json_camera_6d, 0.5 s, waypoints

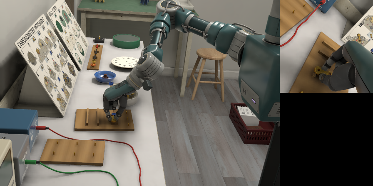R -93 85 1204, -13 90 42, -99 -8 -15, 0, tips 15 38 124, 18 55 125, 7 44 67, -10 40 59, -21 40 54. Camera 623, 8 -90 -43
{"arm": {"position": [-0.093, 0.085, 1.204], "rotation": [0.101, 0.431, -0.897, -0.986, -0.079, -0.149], "gripper": 0.000, "thumb": [0.015, 0.038, 0.124], "index": [0.018, 0.055, 0.125], "middle": [0.007, 0.044, 0.067], "ring": [-0.010, 0.040, 0.059], "little": [-0.021, 0.040, 0.054]}}

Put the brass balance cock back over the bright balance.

{"arm": {"position": [-0.091, 0.064, 1.195], "rotation": [0.075, 0.430, -0.900, -0.988, -0.090, -0.126], "gripper": 0.000, "thumb": [0.018, 0.052, 0.119], "index": [0.019, 0.042, 0.120], "middle": [0.007, 0.045, 0.063], "ring": [-0.010, 0.041, 0.057], "little": [-0.021, 0.041, 0.051]}}
